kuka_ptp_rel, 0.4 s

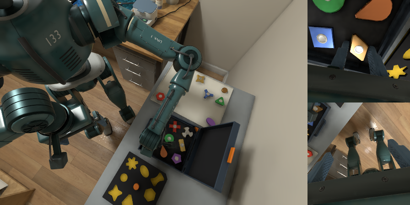R joints 101 14 -80 105 -76 99 -87, 352 9 293, 0 0 -100, 0 -100 0, 110. L joints 75 40 -98 96 77 -74 99, 459 179 25, 0 0 -100, 65 -76 0, 38. Torso joints 412. Base. Camera 517 155 731, -32 18 -93, 47 88 1

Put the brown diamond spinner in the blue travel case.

R: PTP_REL {A1 0.01, A2 0.02, A3 0.01, A4 0.06, A5 0.01, A6 -0.01, A7 0.04}
L: PTP_REL {A1 1.72, A2 0.45, A3 1.23, A4 1.34, A5 1.43, A6 -2.32, A7 0.23}
L: GRIP(36.2)
